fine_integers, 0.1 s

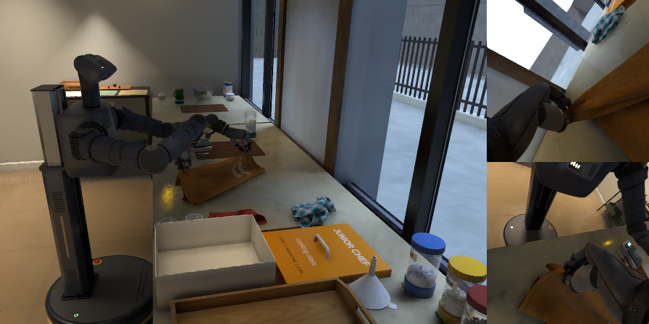R 412 -117 124, 10 -12 -99, -70 70 -16, 0, tips 16 40 123, 21 56 125, 3 53 125, -12 49 122, -28 51 109. L 707 156 105, 48 4 -88, -73 57 -37, 2, tips 15 -39 123, 22 -57 125, 4 -57 125, -13 -52 122, -28 -55 109. Base. Camera 466 -1576 707, 12 93 -35, 99 -13 1
41227,-11708,12370,-11741,28488,-2284,0,1624,4001,12326,2077,5559,12534,328,5300,12519,-1223,4874,12184,-2778,5083,10918,70712,15614,10484,-12505,23617,-2719,249,1508,-3947,12262,2154,-5681,12497,370,-5711,12457,-1270,-5220,12205,-2790,-5466,10928,0,0,0

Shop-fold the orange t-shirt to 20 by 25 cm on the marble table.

40184,-10687,10964,-11663,28322,-2619,16,1660,5116,11909,2037,4877,12298,396,4924,12330,-1224,4866,12184,-2769,5079,10919,69901,16481,9265,-12508,23610,-2789,0,1637,-4852,11941,2074,-5074,12264,401,-5515,12344,-1270,-5207,12203,-2782,-5511,10930,1,0,0
